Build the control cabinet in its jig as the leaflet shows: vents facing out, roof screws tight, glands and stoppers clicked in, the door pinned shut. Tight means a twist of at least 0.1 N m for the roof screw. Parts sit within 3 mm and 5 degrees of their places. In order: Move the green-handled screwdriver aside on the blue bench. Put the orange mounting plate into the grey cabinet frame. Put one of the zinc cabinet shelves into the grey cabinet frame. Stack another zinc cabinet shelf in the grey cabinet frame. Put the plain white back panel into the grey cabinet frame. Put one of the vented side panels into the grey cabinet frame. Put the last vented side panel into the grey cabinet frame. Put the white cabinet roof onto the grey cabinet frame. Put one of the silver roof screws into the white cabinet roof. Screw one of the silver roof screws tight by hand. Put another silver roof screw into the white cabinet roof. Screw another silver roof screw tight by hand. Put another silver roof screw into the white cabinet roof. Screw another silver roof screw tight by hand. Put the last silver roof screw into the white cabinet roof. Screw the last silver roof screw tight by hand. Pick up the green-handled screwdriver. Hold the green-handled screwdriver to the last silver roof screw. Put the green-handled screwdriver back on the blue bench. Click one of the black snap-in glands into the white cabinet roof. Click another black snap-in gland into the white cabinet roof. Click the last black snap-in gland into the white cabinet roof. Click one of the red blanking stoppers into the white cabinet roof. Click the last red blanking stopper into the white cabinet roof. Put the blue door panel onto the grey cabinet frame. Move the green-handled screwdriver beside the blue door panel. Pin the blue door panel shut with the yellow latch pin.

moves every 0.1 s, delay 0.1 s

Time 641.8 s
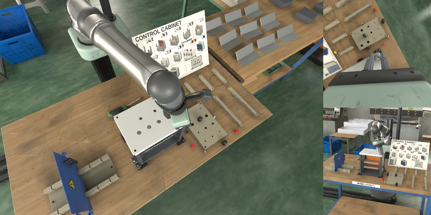C561 R525629308537593506515500401010e445584373

hold
R501501500500505500500
R501501499500514500500
R500501499500521500500
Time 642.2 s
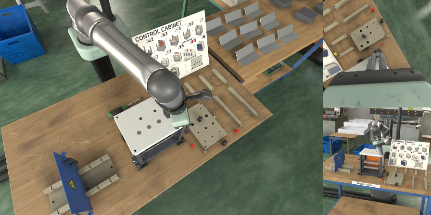C561 R525629308537593503509500400009e444582374

R500501498500525500500
R500501498500528500500
R500501498500530500500
R500501498500531500500
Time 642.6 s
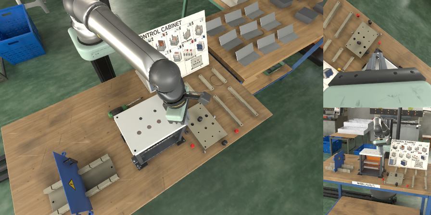C561 R525629307535593486463500407009e440568379

R499501498500532500500
R499501498501534500500
R499501498501535500500e516496514
R499501498500535500500
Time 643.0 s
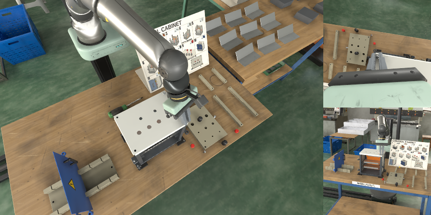C561 R524629307524593471422500437009e445563386

R498501499500534500500
R498501499500533500500
R498501499500532500500
R498501499500531500500
